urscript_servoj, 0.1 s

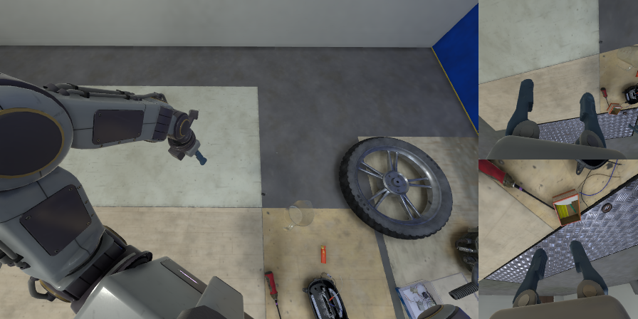R joints 83 35 -21 125 -11 23 -48, -2 -370 257, -38 -3 -93, 9 -100 0, 36. L joints 156 2 -10 127 -3 -29 -9, 324 268 503, 0 0 -100, 0 -100 0, 72. Torso joints 10. Base. Camera 208 28 1027, 31 18 -93, 50 -86 0
servoj([1.4399, 0.6133, -0.3606, 2.1733, -0.1987, 0.4033, -0.8326]) # right
rq_move(126) # right
servoj([2.7175, 0.0356, -0.1718, 2.2193, -0.0439, -0.4980, -0.1499]) # left
rq_move(0) # left
set_torso([0.010])
set_base([0.000, 0.000, 0.0000])

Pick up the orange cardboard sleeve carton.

servoj([1.0951, 0.5977, -0.1618, 1.9193, -0.1265, 0.3731, -0.7347]) # right
servoj([2.7166, 0.0356, -0.1720, 2.2190, -0.0438, -0.4975, -0.1503]) # left
